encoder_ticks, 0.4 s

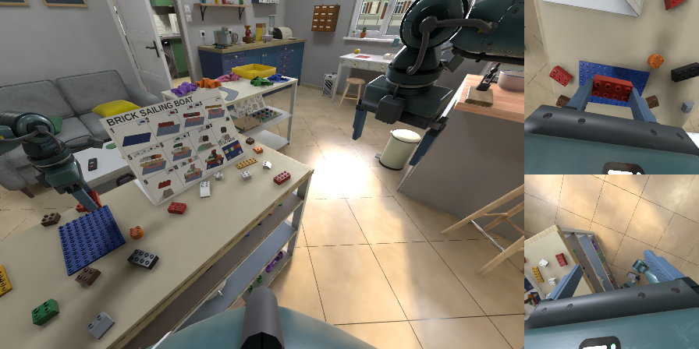R joints 127 48 -108 104 -76 98 -75, 452 -252 299, 13 -17 -98, -80 -60 0, 110. L joints 100 71 -104 85 -86 85 -35, 463 468 124, 0 -1 -100, -75 -67 1, 62. Torso joints 346. Base. Head 0 40. Camera 115 0 503, 76 0 -65, 0 -100 0
3496,2589,818,3228,1186,3157,1193,110,3180,2860,864,3011,1070,3016,1644,62,346,0,0,2048,2048,2505

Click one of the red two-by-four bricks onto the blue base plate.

3497,2591,819,3231,1186,3157,1194,110,3181,2862,864,3013,1069,3017,1645,52,346,18,-5,2074,2047,2505
